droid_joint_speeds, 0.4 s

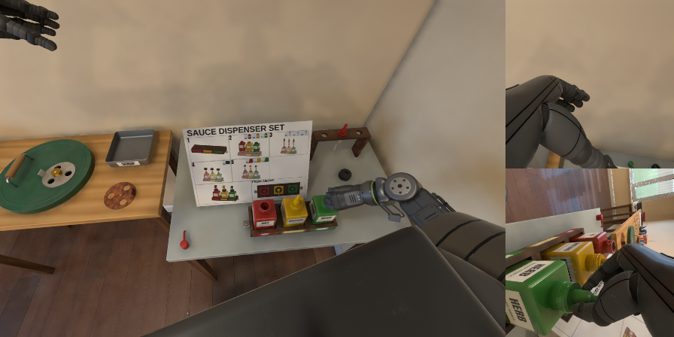R joints -41 40 23 114 89 -59 -119, 315 -348 161, 55 -2 -83, -1 100 -3, 8, tips 12 24 105, 13 52 106, 5 38 53, -9 36 47, -18 36 43. L joints 75 52 -43 105 82 -65 74, 561 143 611, 7 -81 -58, -99 -11 2, 81, tips 13 10 103, 18 -89 104, 3 -89 105, -11 -90 102, -24 -88 86. Torso joints 929. Base. Head -20 56. Camera 119 -25 767, 53 -19 -83, -34 -94 0

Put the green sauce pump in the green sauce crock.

[-0.02, 0.03, 0.05, 0.06, 0.01, -0.02, 0.06, 0.75, 0.001, -0.024, 0.001, -0.001, 0.026, 0.001, 0.000, -0.001, 0.006, 0.000, -0.006, 0.006, -0.001, -0.004, 0.005, 0.00, 0.00, 0.00, 0.00, 0.00, 0.00, 0.00, 0.00, 0.000, 0.000, 0.000, 0.000, 0.000, 0.000, 0.000, 0.000, 0.000, 0.000, 0.000, 0.000, 0.000, 0.000, 0.000, 0.000, 0.000, 0.000, 0.000, 0.00, 0.00]
